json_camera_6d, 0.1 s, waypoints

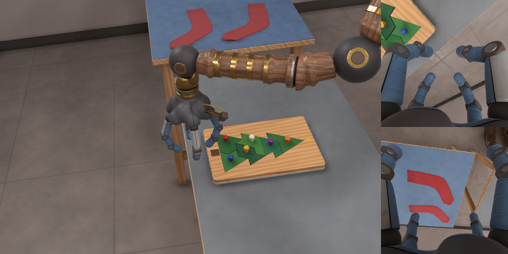R 437 -730 2132, 8 77 63, -53 57 -63, 195, tips 0 -110 179, 109 0 179, 0 109 179, -109 0 179. L 8 50 1490, 8 77 63, 17 61 -77, 71, tips 0 45 179, 44 0 179, 0 -45 179, -45 0 179. Base. Camera 1145, -8 -77 -63
{"right": {"position": [0.437, -0.730, 2.132], "rotation": [0.847, 0.277, -0.454, -0.525, 0.569, -0.632], "gripper": 0.195, "thumb": [0.000, -0.110, 0.179], "index": [0.109, 0.000, 0.179], "middle": [0.000, 0.109, 0.179], "ring": [-0.109, 0.000, 0.179]}, "left": {"position": [0.008, 0.050, 1.490], "rotation": [0.982, -0.171, 0.085, 0.174, 0.613, -0.771], "gripper": 0.071, "thumb": [0.000, 0.045, 0.179], "index": [0.044, 0.000, 0.179], "middle": [0.000, -0.045, 0.179], "ring": [-0.045, 0.000, 0.179]}, "base": [0.000, 0.000, 0.000]}

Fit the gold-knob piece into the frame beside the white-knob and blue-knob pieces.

{"done": true}
